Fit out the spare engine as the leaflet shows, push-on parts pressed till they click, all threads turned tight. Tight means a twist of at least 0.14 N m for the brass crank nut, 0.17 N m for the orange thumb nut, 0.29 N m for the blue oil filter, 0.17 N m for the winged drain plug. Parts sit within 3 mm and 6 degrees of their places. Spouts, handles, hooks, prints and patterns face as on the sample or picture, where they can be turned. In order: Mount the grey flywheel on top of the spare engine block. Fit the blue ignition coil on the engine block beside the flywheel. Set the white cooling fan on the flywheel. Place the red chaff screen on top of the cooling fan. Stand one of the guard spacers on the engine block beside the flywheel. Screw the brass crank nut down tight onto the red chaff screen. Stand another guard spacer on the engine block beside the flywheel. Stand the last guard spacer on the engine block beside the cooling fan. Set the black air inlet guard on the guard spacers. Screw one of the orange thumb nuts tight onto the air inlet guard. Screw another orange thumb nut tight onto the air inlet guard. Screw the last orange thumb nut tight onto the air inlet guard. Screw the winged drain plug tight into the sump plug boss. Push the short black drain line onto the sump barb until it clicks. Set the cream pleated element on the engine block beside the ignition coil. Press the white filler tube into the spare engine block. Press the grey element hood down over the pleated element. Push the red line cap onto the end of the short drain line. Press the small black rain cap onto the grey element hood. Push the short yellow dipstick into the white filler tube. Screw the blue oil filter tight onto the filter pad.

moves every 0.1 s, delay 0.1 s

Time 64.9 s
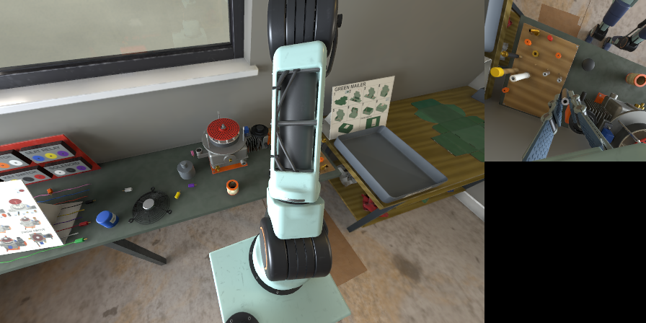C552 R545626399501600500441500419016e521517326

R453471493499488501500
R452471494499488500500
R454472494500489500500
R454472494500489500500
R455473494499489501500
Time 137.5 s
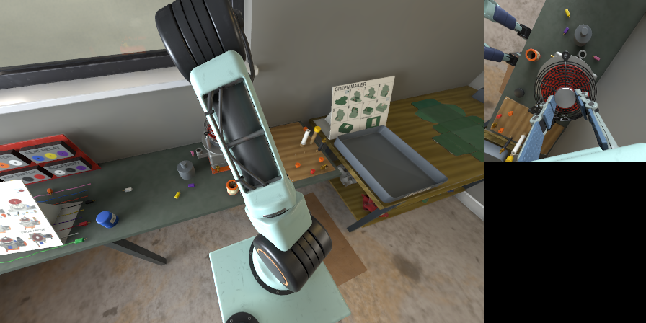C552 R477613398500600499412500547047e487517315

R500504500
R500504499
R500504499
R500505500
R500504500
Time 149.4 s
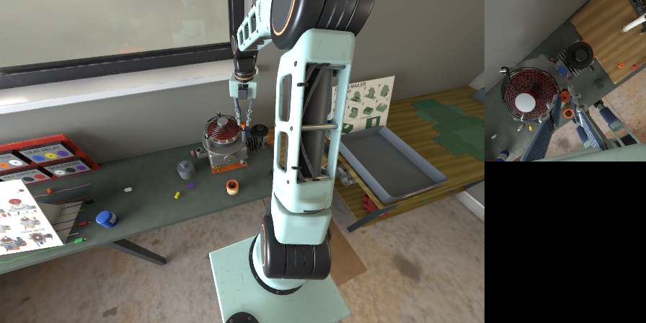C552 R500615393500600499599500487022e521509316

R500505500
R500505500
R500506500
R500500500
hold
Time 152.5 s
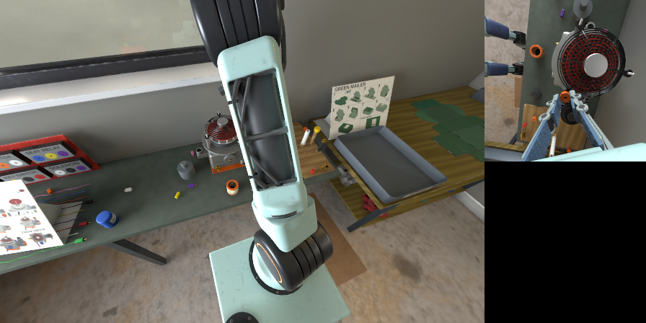C552 R500617393500600500439500580022e497511313

R500501500500552500500
R500501500500553500500
R500501500500553500500
R499501500500552500500
R499500500500553500500
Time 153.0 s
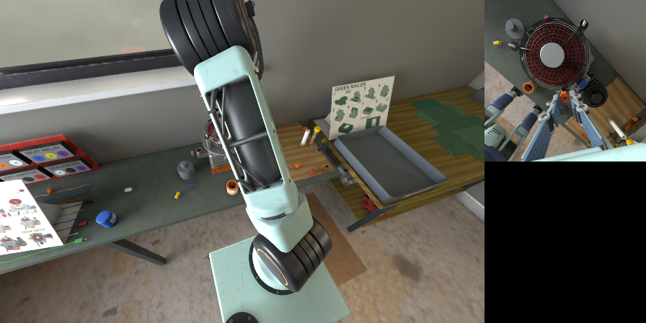C552 R500617393500600499534501594022e489514313

R499500500500550500500
R499500500500531500500
R499500500500510500500
hold
hold
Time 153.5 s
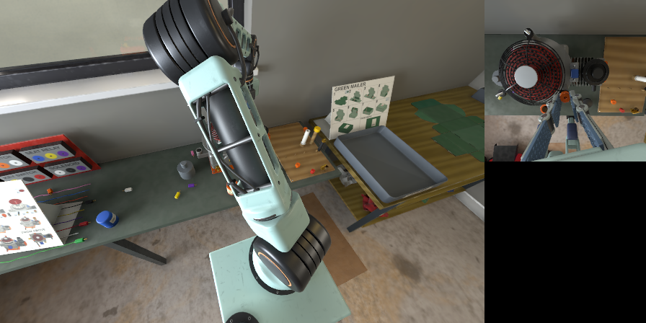C552 R500617393500600499585501552022e484517313

R499500500500501500510
R499500500500498500509
R499500500500479500500
R501499500501459500500
R501498500501449500500
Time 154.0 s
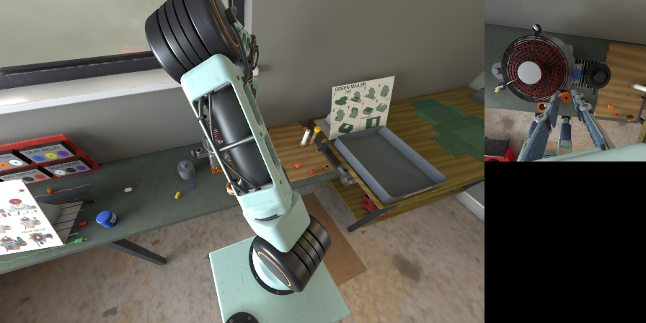C552 R500617393500600500566500576031e487515312

R501498500500448500500
R501499501500448500500e512495500
R500499500500449500500
R499500499500447500500
R500500500500447500500
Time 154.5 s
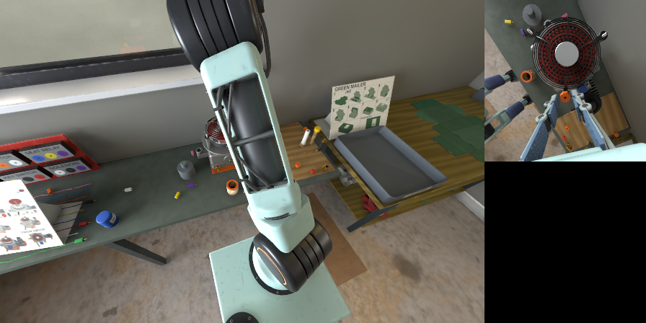C552 R500616393500600500484500599031e492513312

R501500501500447500500
R500500500500448500500
R500500500500448500500
R500500500500449500500
R501500500500448500500
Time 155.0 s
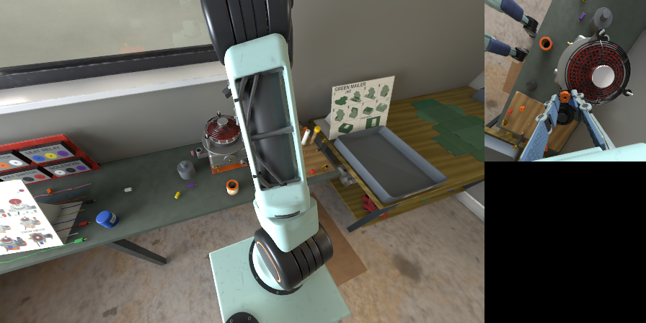C552 R500617393500600500405500531031e502510313

R501500500500448500500
R500500500500449500500
R500500500500448500500
R500500500500447500500
R500500500500447500500
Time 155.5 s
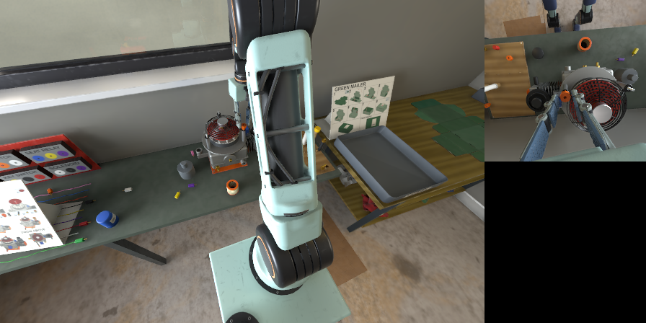C552 R500617393499600500422500438031e508509314

R500500500500448500500
R500500500500448500500
R500501500500447500500
R500501500500448500500e507500501
R500501500500448500500
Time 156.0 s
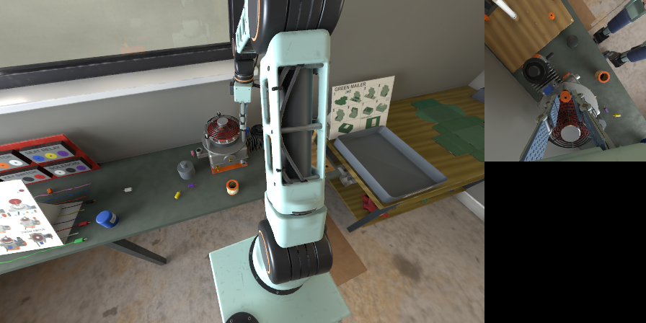C552 R500617393499600500508500400031e514509315

R500501500500455500469
R500501500500493500500
R500501500500533500500
R499501500500552500500
R499501500500556500500
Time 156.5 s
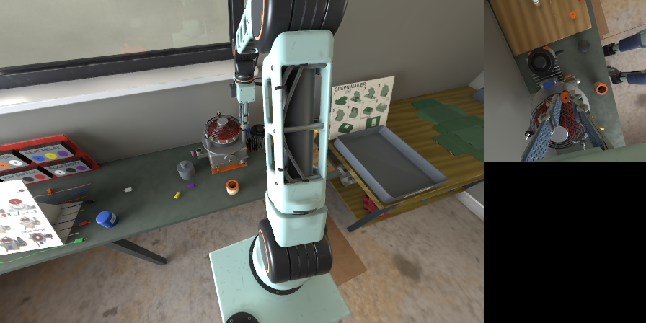C552 R500617393499600500511500401023e514509315

R499500500500556500500
R499500500500555500500
R499500501500556500500
R499500501500555500500
R499500501500555500500
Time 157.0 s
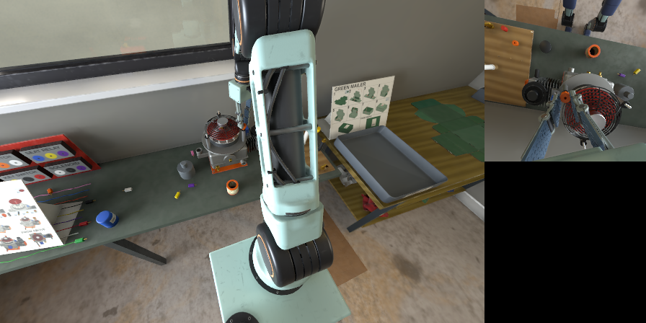C552 R500617393500600500419500441023e508509314

R499500501500555500500
R499500501501557500500e484502498
R500500501501555500500
R500500501500556500500
R500500501500555500500
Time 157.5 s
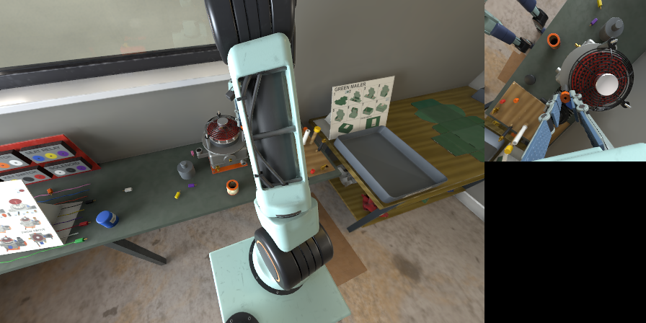C552 R500617393500600500408500540023e501510313

R500500501500556500500
R500500501500555500500
R500500501500555500500
R500500500500555500500
R500500500500556500500e482507499
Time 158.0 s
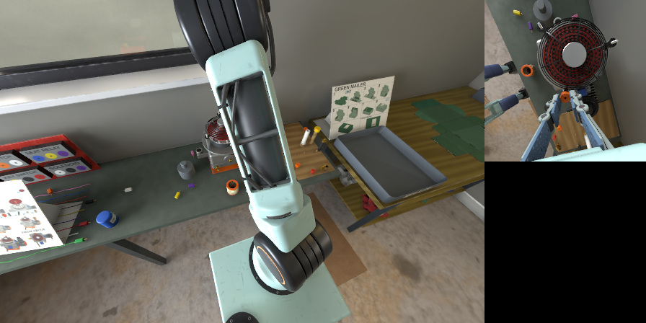C552 R500617393500600500489500599023e494512313

R500500500500555500500
R500500500500555499500
R500500500500551499500
R500500500500533500500
hold
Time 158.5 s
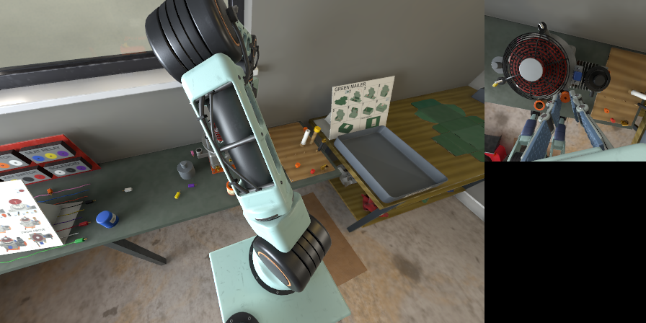C552 R500617393500600500576500565023e485516313

hold
hold
R500500499500501500510
R500500499500499500508
R500499499500480500500
R500498500500459500500
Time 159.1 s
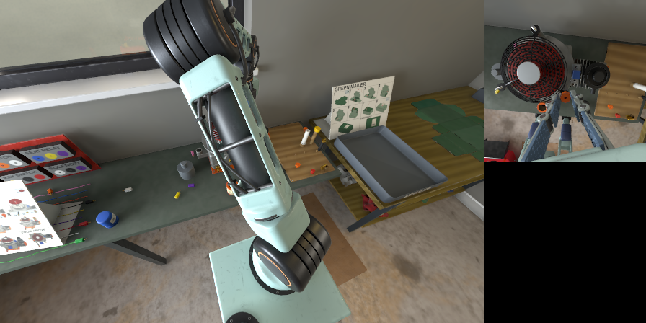C552 R500617393500600500576500565031e486516312

R501499500500449500500
R500499501500448500500
R500500500500448499500
R500500500500448500500
R500500500500447500500
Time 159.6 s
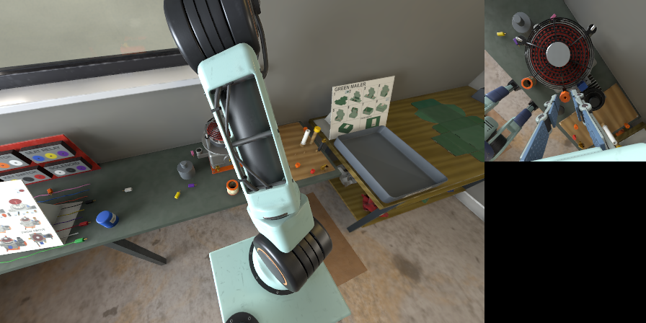C552 R500617393500600500502500600031e492513312

R501500501500447500500
R500500500500448500500
R500500500500448500500e510497500
R500500500500448500500
R500500500500448500500
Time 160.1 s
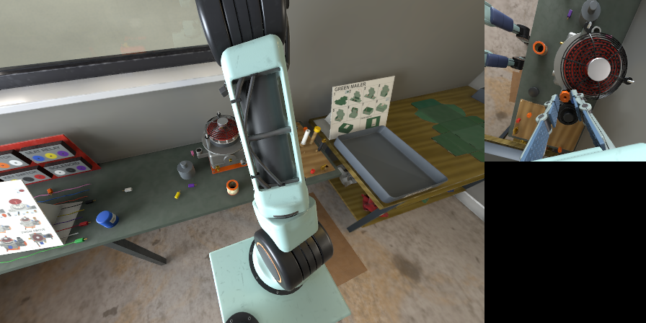C552 R500617393500600500412500548031e500510313

R501500500500448500500
R500500500500448500500
R500500500500447500500
R500500500500448500500
R500500500500448500500
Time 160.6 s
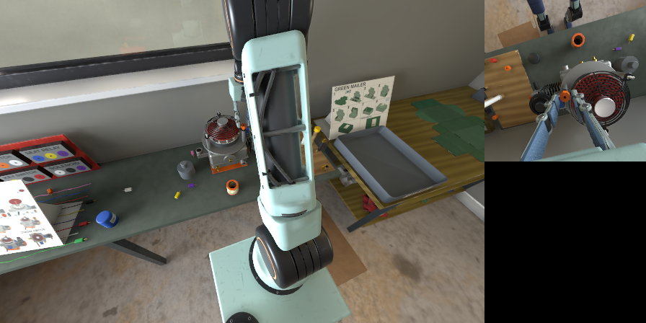C552 R500617393500600501407500462031e506509314

R500500500500447500500
R500500500500449500500
R500500500500448500500
R500501500500447500500
R500501500500448500500
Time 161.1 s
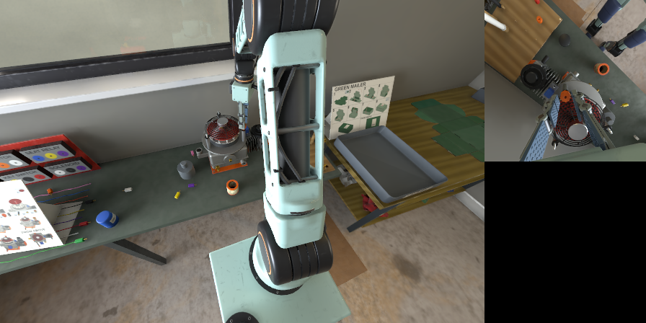C552 R500617393499600500480500402031e512509315

R500501500500448500500
R500501500500456500469
R501501500500493500500e498500499
R500501500500533500500
R499500499500552500500
